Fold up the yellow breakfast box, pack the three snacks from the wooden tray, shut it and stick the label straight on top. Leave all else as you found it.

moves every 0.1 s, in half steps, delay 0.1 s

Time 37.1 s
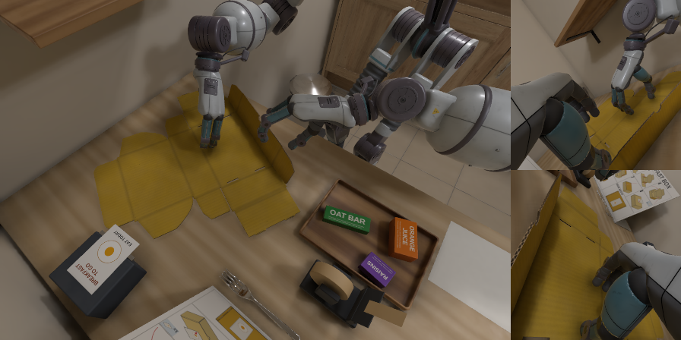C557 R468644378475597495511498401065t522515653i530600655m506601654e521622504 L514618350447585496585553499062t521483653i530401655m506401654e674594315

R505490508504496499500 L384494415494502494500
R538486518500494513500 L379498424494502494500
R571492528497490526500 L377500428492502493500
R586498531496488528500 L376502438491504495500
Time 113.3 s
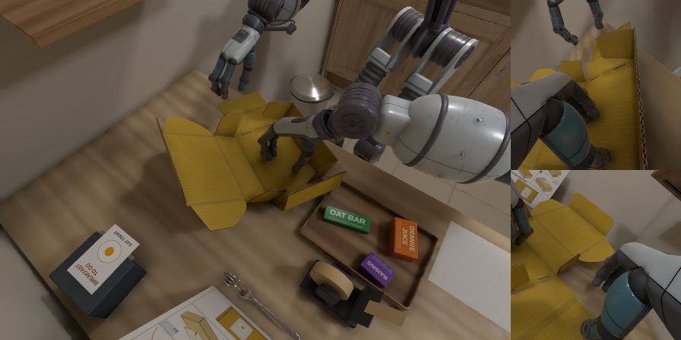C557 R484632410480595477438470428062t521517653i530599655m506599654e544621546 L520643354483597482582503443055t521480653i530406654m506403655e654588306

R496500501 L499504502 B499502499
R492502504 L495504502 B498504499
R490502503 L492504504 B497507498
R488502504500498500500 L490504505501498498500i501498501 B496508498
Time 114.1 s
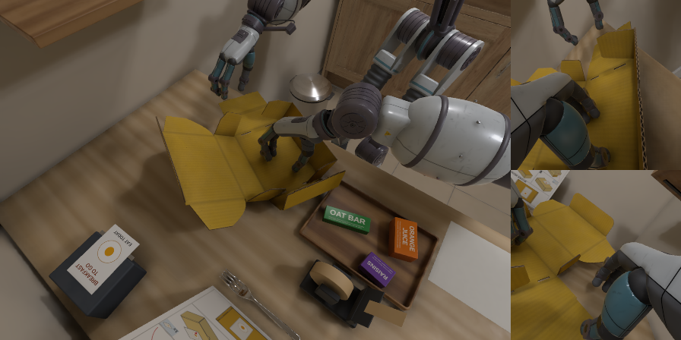C557 R484632410480595477438470428062t521517653i530599655m506599654e547619546 L520643354484597482582503443056t521480653i530404655m506403655e654590304

R477502507 L480506510498498499500 B493514496
R474502508500498500500 L480506510 B493515496
R474502508500498500500 L478506509 B492515495
R474500508 L478506509501498498500 B493515495
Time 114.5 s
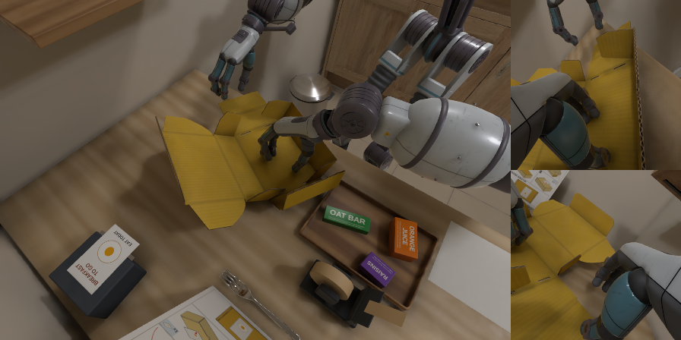C557 R484632410480595477438470428062t521517653i530599655m506599654e550617545 L520643354483597482582503443056t521480653i530403655m506403655e653592302

R474500508500498500500 L478506509 B493515495
R475500506 L480506510 B493514496
R475502506500498500500 L480506510498498499500 B493514496
R479502508 L482506509 B494513496
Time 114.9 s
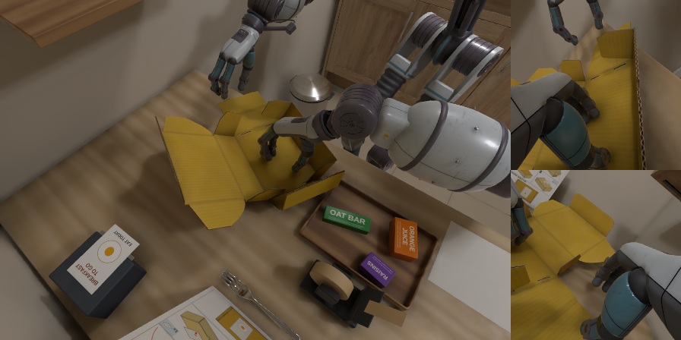C557 R484632410480595477438470428062t521517653i530599655m506599654e554614544 L520643354484597482582503442056t521480653i530403655m506403655e652595300

R479502508 L483506507i501500500 B494512496
R482500505500498500500 L484504505t501501500i501501500 B495510497
R484500503 L486504506501498498500 B495509498
R487500502 L490506505 B496507498
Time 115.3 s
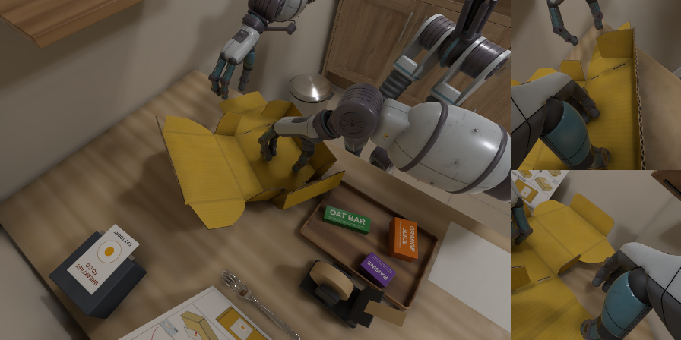C557 R484632410480595477438470428062t521517653i530599655m506599654e557612543 L520643354483597482582503442057t521480653i530403655m506403655e651596299

R491502503 L492506504498498499500 B497505498
B499504499
R495502503 L498506501
Lt500500501
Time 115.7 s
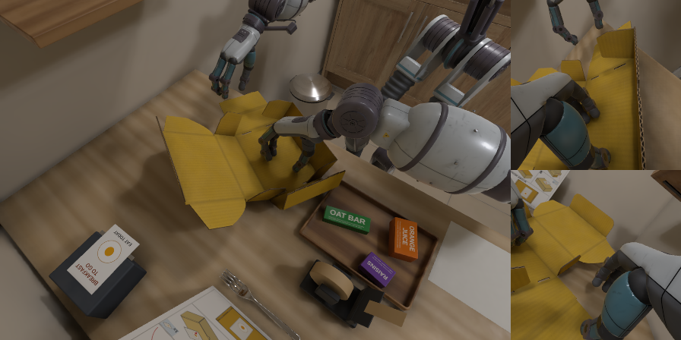C557 R485632410480595477438470428062t521517653i530599655m506599654e559611543 L520643354483597482582503443057t521481653i530404655m506403655e651597298

hold
R500502500 Lt500499501
Li499501500
Lt501499500
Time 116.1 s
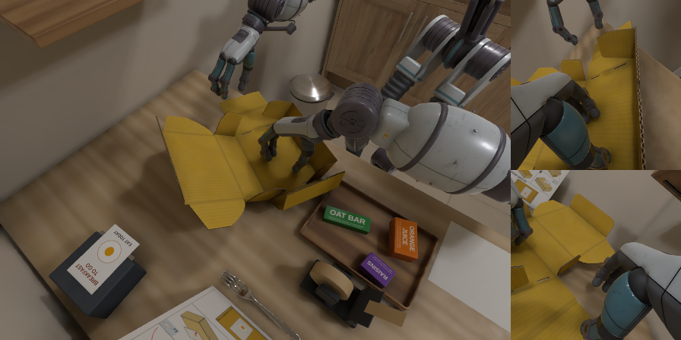C557 R484632410480595477438470428062t521517653i530599655m506599654e558611543 L520643354484597482582503443057t521481654i530404655m506403655e651597298

hold
hold
R482512518501498504500 L500506500
R467524534500496508500 L500512500t502499500
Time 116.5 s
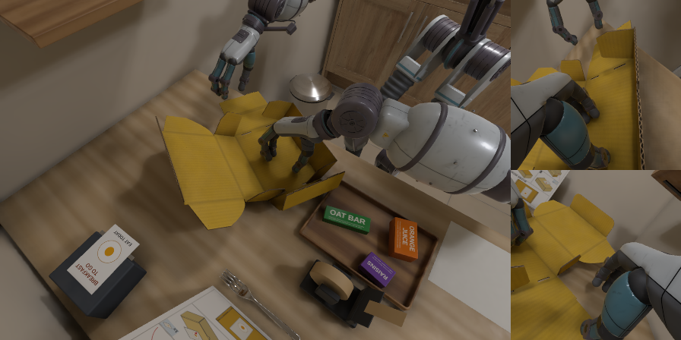C557 R484632410480595477438470428062t521517653i530599655m506599654e559611543 L520643353484597481582503443056t521480654i529404654m506403655e651597298

R464536537499494510500 L500518500t502499499i501501501
R472542529500494508500 L500524500
R485536516500496506500 L501530498
R493524504 L503534497t503497500
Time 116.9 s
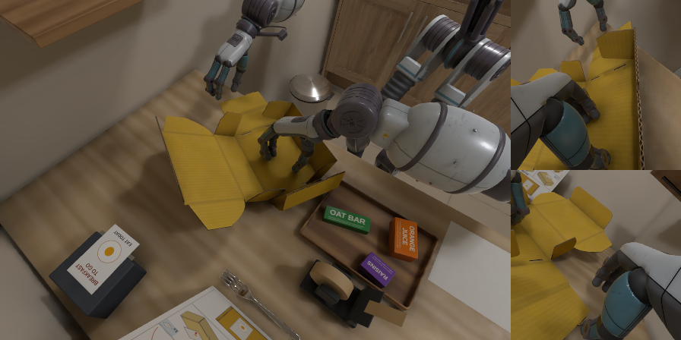C557 R478639417475594476443466425062t521517653i530599655m506599654e559607549 L520643354483597482582504443057t520482653i529406655m506403655e651598298

R496516499 L503536497
R497514497 Li502498500
Lt504496500i502498500
hold
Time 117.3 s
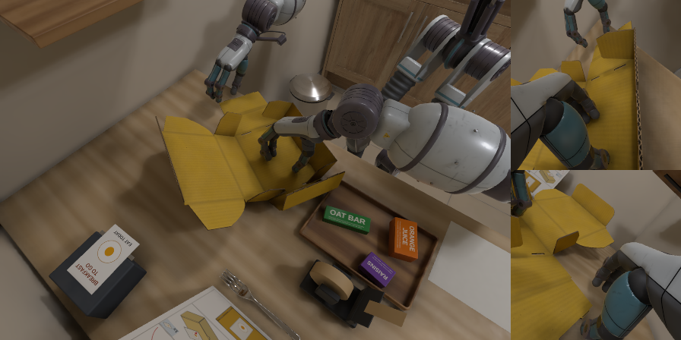C557 R478642417474594476444465425062t521517653i530599655m506599654e561608549 L520643354482597482582504443057t520481653i529405654m506403655e651598299

Lt505496501i502498501
Li503497501
hold
Lt506496501
hold
R495500496 Lt506496500
hold
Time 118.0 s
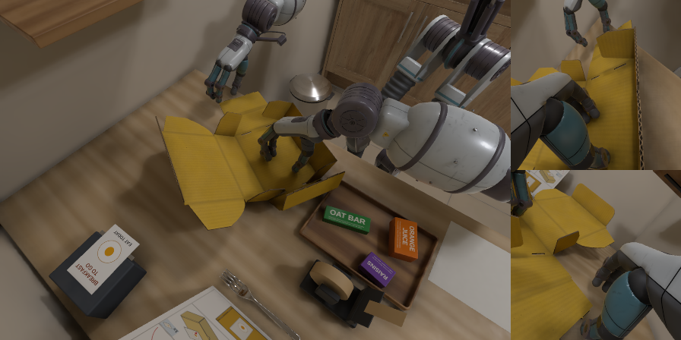C557 R478642417474594476443465425062t521517653i530599655m506599654e561608549 L520643354483597481582503443056t521481653i530405654m506403655e650598299

hold
Li502497501
Lt506495500
R496504499
Li503496501
R496506499
R496506499
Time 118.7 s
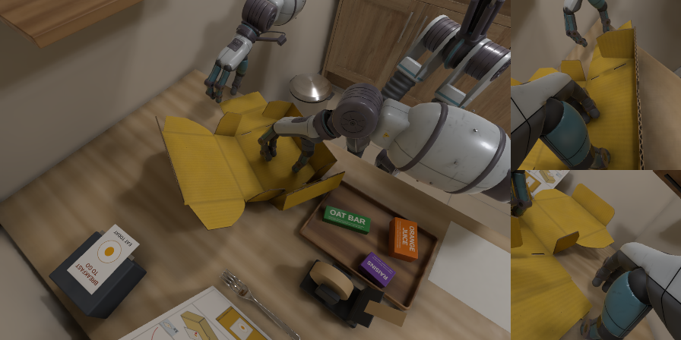C557 R478642417474594476444465425062t521517653i530599655m506599654e561608549 L520643354483597481582504443056t521481653i530404654m506403655e651598298

R497508495 Lt506495500
R500506487
R503508482
R504506480
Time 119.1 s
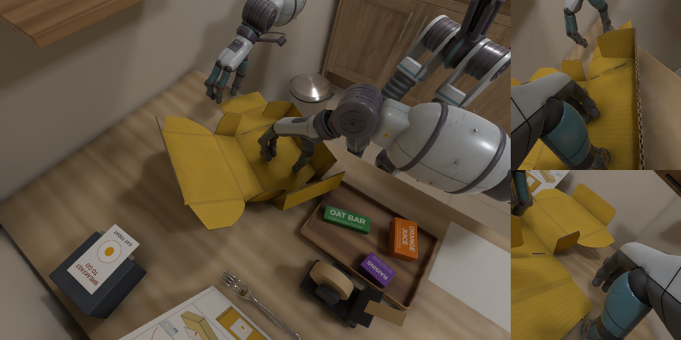C557 R478642416474594476444465425062t521517653i530599655m506599654e561608548 L520643353483597481582504443056t521480653i530404654m506403655e651598298

R503506482 Li502496502
R501506482
R501506484t502499501 Li502496501
Rt504500501
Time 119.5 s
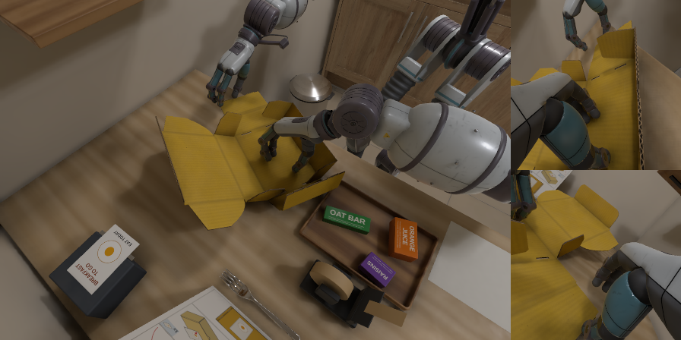C557 R479643413474594477444466425063t519516653i530599655m506599654e561611545 L520643353482597482582504443056t521481653i530405655m506403655e651598298

Rt506501501
Rt508502501 Lt507495501i502495501
Rt509503501
hold
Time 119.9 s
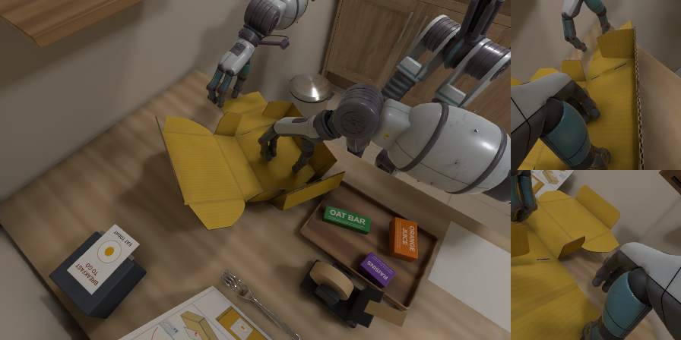C557 R480642412474594477444466425065t517515653i530599655m506599654e561611545 L520643353483597481582504443056t521480653i530404655m506403655e651598298

R499508496t510503500 Lt507495500i501495500
Rt511504500 L500538500
R498508493 L500540500
R499506491t512504500 L500542500
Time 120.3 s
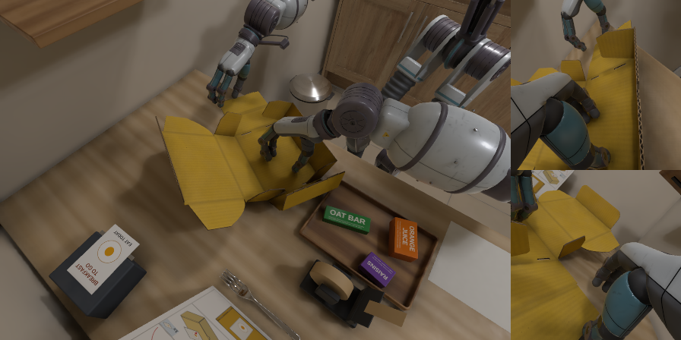C557 R479642412474594477444466424064t518515653i530599655m506599654e561611545 L520643354483597481582503443056t521480654i530404654m506403655e651598298

R499502489t512504500 L501546498
R499498489t513505500 Li502494501
R501492490 L502546499t507494499
R502486488t514507500
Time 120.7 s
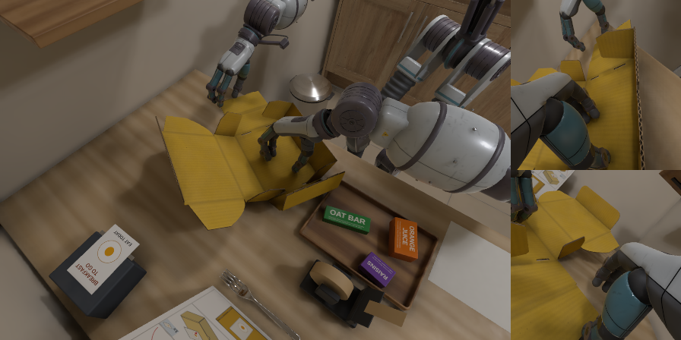C557 R479642412473594477444466424065t518514653i530599655m506599654e560611545 L520643354483597481582503443056t521481654i530405654m506403655e650598298

R502482486
R505482483t515508500 Lt508493500i502493501
R507480477t516509500
R508478473t516510499
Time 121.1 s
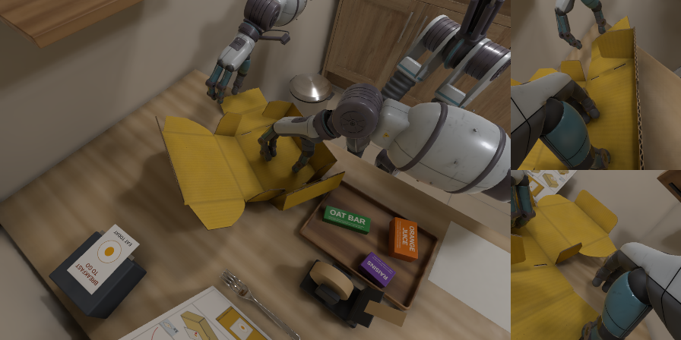C557 R480637411473594477445466424066t518514653i530599655m506599654e559610545 L520643354483597481582504443057t521481653i529405654m506403655e651598298

R509478471t518511499 Li503493501
R509482469 Lt508492500
R510482467t519512500 Li503492502
R511486464t520512500
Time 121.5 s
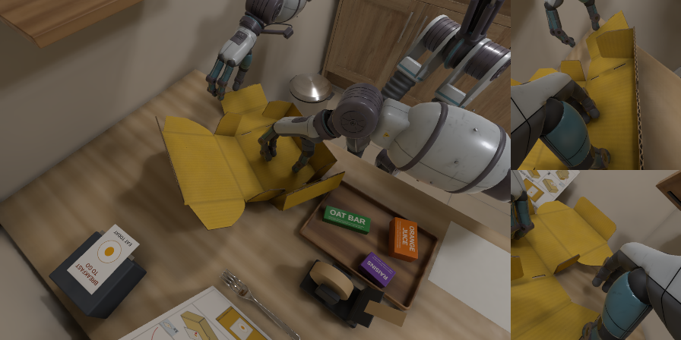C557 R481631408473594478445466424065t518515652i530599655m506599654e557610542 L520643354483597481582504443057t521481653i530404654m506403655e651598298

R512490462
R513496458t518509499 Lt509493500
R512500455t513505500 Li503493501
R510502455t506499500
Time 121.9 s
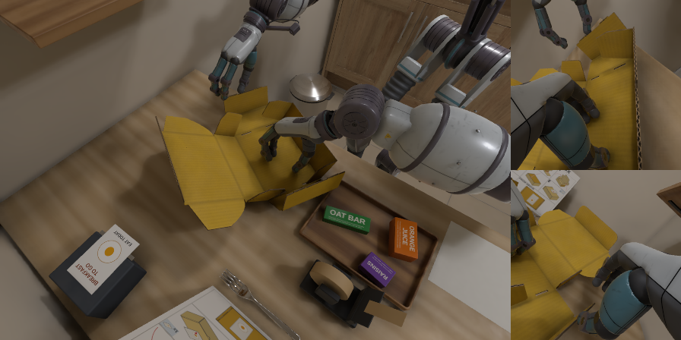C557 R485627401474594477444466424053t534527652i530599655m506599654e555613537 L520643353482597482582504443056t521479653i530403655m506403655e651598298

R512500455498502499500t500496501 Lt509494501
R514502456t497495501
R514510456t495494501 Li503494500
R501508484t497494501
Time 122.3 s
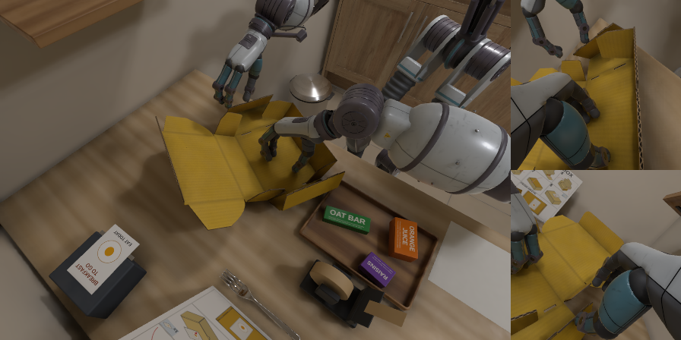C557 R488626393474594477444466425057t533522653i530599655m506599654e555618528 L520643353483597481582504443055t521479654i530404655m506403655e651598298

R482500526t496495500
R467502561t494496500 Lt509495500
R463518572t493497500 Li502494501
R465520567t494498500
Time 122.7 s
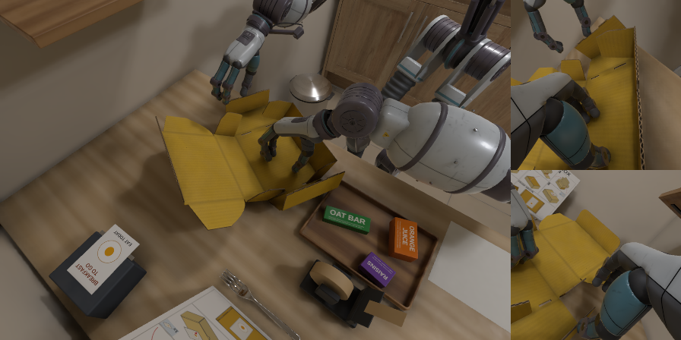C557 R485626399474594477444466425063t526517654i530599655m506599654e555616531 L520643353483597481582503443056t522480654i530403654m506403655e650598298

R467500559t496499500 Li502494501
R476494551497512497500t498501500
R489514549492534493500t500501500
R500538548486552490500 Lt508495499
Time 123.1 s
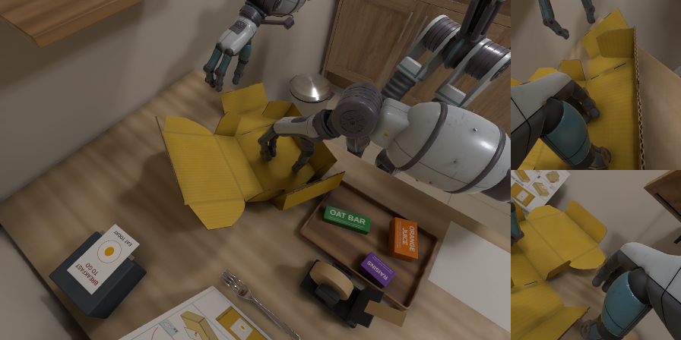C557 R480626412474594476439465429064t521516654i530599655m506599654e557610543 L520643353483597481582503443056t521480654i530404654m506403655e650598298

R504546547485558489500
R508548530487560488500e609574439 Li502494501
R511552499489560488500e586566418
R513550472488558490500e572564394
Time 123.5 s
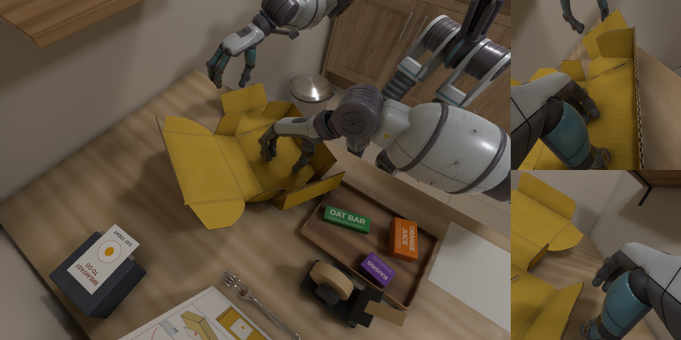C557 R482634420472593477414465463063t521516654i530599655m506599654e579624536 L520643353482597481582504443056t521480653i530404654m506403655e651598298

R517550457486558490500e576566368
R516540455490548491500e566554372
R513524458495528494500e540532412 Lt508494501i501494502
R508512467
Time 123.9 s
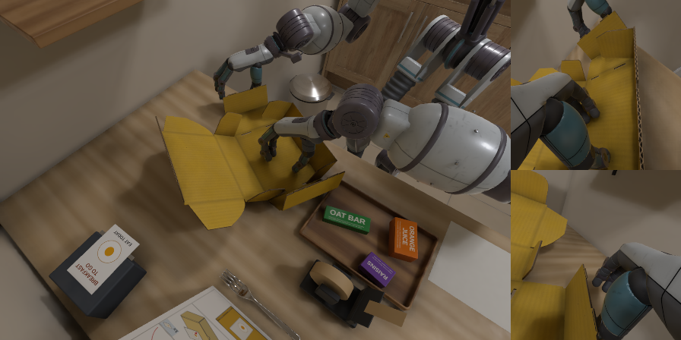C557 R486642413471593479405470499063t521516654i530599655m506599654e594636513 L520643353482597481582504443056t521480653i530404654m506403655e651598298

R506510473t500501499
R505502476500500500500
R501490484497500497500 Lt509494500
R499476489491500495500t502498500
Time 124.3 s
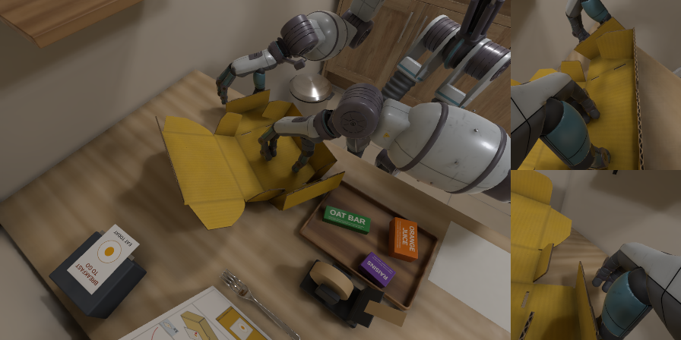C557 R488642408471593479405470500060t519519653i530599655m506599654e596638506 L520643354482597481582504442056t521481653i529405655m506403655e651598298

R499466489485500493500t504497501 Li502492500
R502466486481500492500t505497501
R505468478480500490500t506496501 Li503492500
R506474473476502489500t507496501e495502488
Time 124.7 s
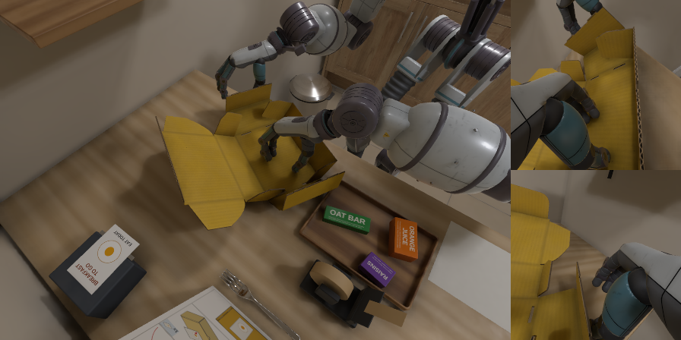C557 R489635406475592469403474503060t518520653i530599655m506599654e595638504 L520643354483597481582503443056t521480653i529404654m506403655e651598298

R508482467474502488500t508495501e493500496
R510494461474500488500t508494501e505502491 L500546500
R513506456476500489500t508493501e520506477
R514512454481502492500e517506478
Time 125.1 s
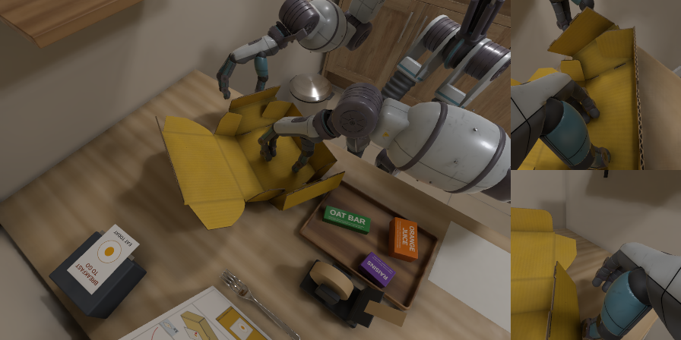C557 R492630400482587454402483506062t523517654i530599655m506599654e594639503 L520643354483597481582503443056t521480653i530404654m506403655e650598298

R513516456489502495500e497500497
R510516459t501498500e484498504 Lt509495500
R509516463t500498499e492500493
R500514487 Li502493502
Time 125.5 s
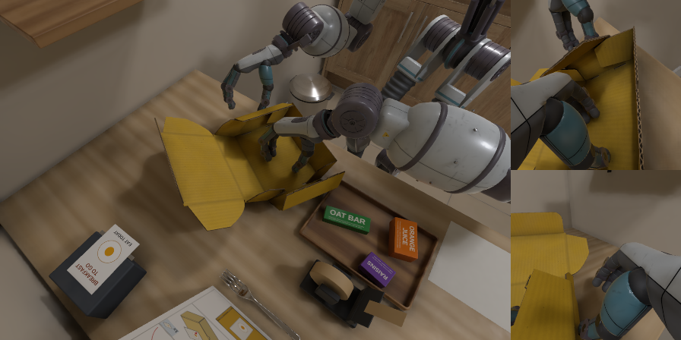C557 R495632392484584448401486508064t525515654i530599655m506599654e594639501 L520643353483597481582503443056t521480653i530404654m506403655e650598298

R480514530t500498500 Li502493502
R466516563t499498500
R464514569498500499500
R469510560t499500500e494486559
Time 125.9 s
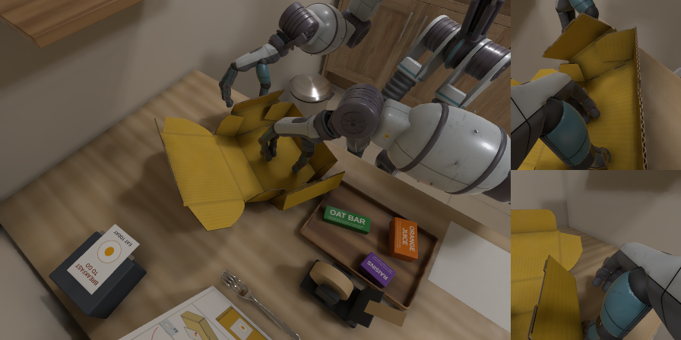C557 R492634399484584448401487508065t523514653i530599655m506599654e594638506 L520643353482597482582504443056t521480653i530404655m506403655e651598298

R471510554t498502500
R474508542
R483508522t499502500
hold
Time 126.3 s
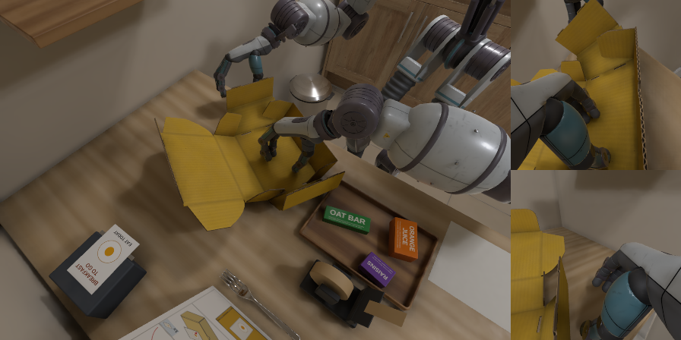C557 R488635409485584448401487508064t521516653i530599655m506599654e593635517 L520643353482597482582504443056t521480653i530404655m506403655e651598298

hold
hold
hold
Li502492500
R494508498
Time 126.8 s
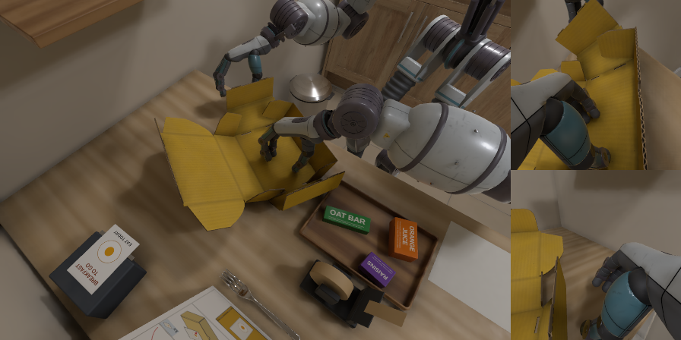C557 R487635409484584448401487508063t521516653i530599655m506599654e593635518 L520643353482597482582504443056t521480653i530404655m506403655e651598298

hold
hold
hold
R474510488494478492500t500497500i500503500m500503500 L500522500t509498500i502489501m500497500
